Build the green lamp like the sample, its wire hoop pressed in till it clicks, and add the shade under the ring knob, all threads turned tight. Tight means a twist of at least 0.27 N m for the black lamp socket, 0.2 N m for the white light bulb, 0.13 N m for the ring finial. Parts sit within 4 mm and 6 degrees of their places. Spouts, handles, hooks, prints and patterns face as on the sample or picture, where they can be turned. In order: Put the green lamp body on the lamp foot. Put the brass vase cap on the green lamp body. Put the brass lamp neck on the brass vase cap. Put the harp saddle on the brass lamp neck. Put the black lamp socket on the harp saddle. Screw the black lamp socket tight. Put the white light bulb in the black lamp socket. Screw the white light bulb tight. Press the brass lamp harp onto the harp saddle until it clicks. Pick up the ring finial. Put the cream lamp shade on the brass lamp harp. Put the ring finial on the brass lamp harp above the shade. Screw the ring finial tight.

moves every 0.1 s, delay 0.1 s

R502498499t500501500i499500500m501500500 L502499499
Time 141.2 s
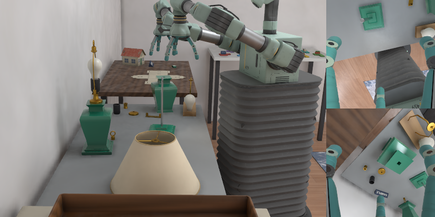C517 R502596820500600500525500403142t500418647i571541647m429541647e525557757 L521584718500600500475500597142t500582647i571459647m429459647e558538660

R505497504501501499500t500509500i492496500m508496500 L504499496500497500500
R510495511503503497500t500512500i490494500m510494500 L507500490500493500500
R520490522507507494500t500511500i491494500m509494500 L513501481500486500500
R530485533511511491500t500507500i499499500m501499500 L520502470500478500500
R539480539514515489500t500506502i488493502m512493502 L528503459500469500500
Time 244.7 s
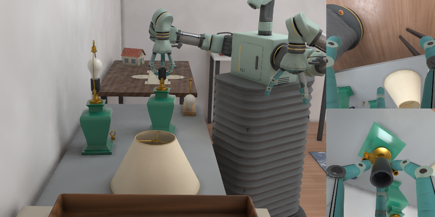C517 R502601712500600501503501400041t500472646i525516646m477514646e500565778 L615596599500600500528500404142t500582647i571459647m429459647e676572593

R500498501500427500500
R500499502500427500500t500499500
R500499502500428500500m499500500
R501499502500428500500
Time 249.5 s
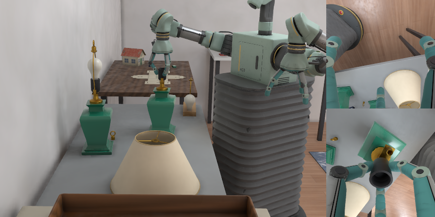C517 R501602711499600500599501483032t500477646i520514646m479512646e502556781 L615596599500600500528500404142t500582647i571459647m429459647e676572593

R501499502500573500500
R501499503500573499500i481487490m521489489
R501499502500573499500e496517494
R501499502500572500500
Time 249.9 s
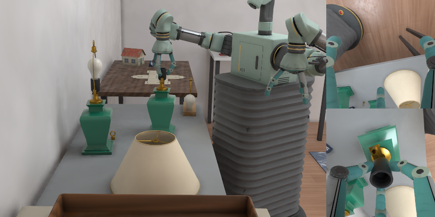C517 R501602712500600500554500416032t500477646i521514646m479512646e501560780 L615596599500600500528500404142t500582647i571459647m429459647e676572593

R501499502500572500500
R501499502500572500500
R501499502500564500500
R501499502500549500500
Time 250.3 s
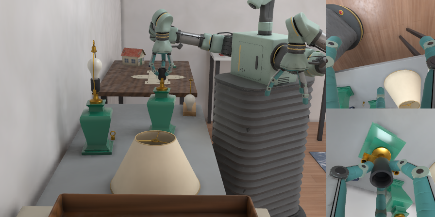C517 R502602712500600500476500403032t500477646i522513646m480513646e500565778 L615596599500600500528500404142t500582647i571459647m429459647e676572593

R501499502500531500500i479489489m519488490
hold
hold
hold
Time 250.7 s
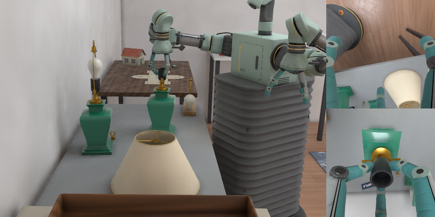C517 R502602712500600500443501418032t500477646i522513646m480513646e499568777 L615596599500600500528500404142t500582647i571459647m429459647e676572593

hold
R500499501500499500500t500511496i485492493m514491494
R500499501500498500500t500503499i495497499m504497499
R500499501500496500500t500499500i501500500m499500500
R500499502500492500500t500498500i502501500m498501500
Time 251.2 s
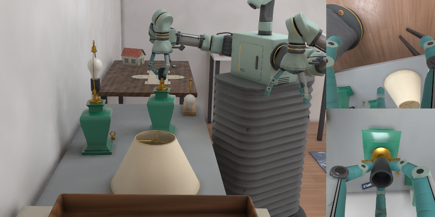C517 R502602712500600500444501417033t500477646i522513646m479512646e499568777 L615596599500600500528500404142t500582647i571459647m429459647e676572593

R500499502500475500500t500497500i503501500m498502500
R500499502500455500500i502501500m498502500
R501499501500440500500
R501498501499434500500t500499500
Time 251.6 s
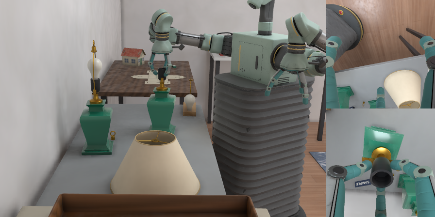C517 R502602712501600501464501407039t500473646i525515647m477514646e499566778 L615596599500600500528500404142t500582647i571459647m429459647e676572593

R501499501500432500500t500498500m499500500
R501498502500432500500i501500500m498500500e502490503
R501499502500431500500t500498500
R501499502500432500500
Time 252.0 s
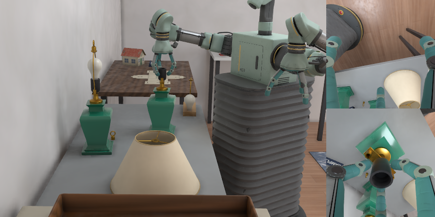C517 R502602712500600501538501408042t500471646i525515647m476515646e500561779 L615596599500600500528500404142t500582647i571459647m429459647e676572593

R500499501500432500500
R500499501500432500500
R500499501500431500500
R501499501500431500500
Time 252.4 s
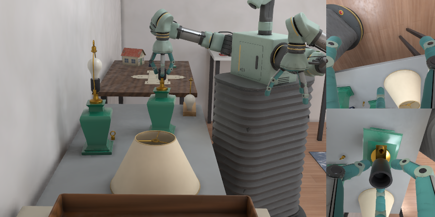C517 R502602712500600501592501461044t500470646i526515647m474515646e501558780 L615596599500600500528500404142t500582647i571459647m429459647e676572593

R501499502500432500500
R501499502500432500500
R500498502500432500500
R500498501500431500500
